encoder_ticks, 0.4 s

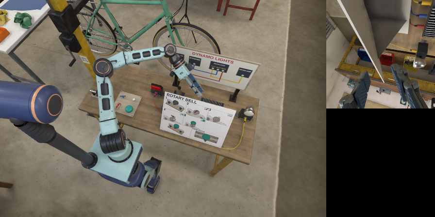R joints -32 61 -83 90 9 62 40, 457 -332 1161, -31 -74 -60, 88 0 -47, 44. Torso joints 399. Base. Camera -160 -368 2066, 44 19 -88, 33 -94 -4
1680,2738,1103,3069,2151,2751,2499,44,399,0,0,2048

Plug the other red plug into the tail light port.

1716,2577,1117,3029,2218,2824,2458,44,399,0,0,2048
